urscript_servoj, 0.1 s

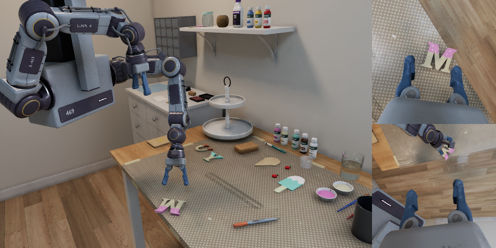R joints 150 0 67 91 52 -61 130, 313 27 466, -3 11 -99, 89 -45 -8, 72. L joints 98 13 24 96 -8 4 91, 395 64 96, 20 -52 -83, -97 -24 -8, 72. Torso joints 631. Base. Camera 899 -721 694, -46 81 -36, 88 47 -5
servoj([2.6261, -0.0009, 1.1633, 1.5856, 0.9149, -1.0686, 2.2697]) # right
rq_move(0) # right
servoj([1.7153, 0.2326, 0.4121, 1.6744, -0.1387, 0.0619, 1.5958]) # left
rq_move(0) # left
set_torso([0.631])
set_base([0.000, 0.000, 0.0000])

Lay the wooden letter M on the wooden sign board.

servoj([1.6681, 0.2605, 0.4610, 1.6588, -0.1232, 0.0962, 1.7275]) # left
set_base([0.000, 0.000, -0.0002])
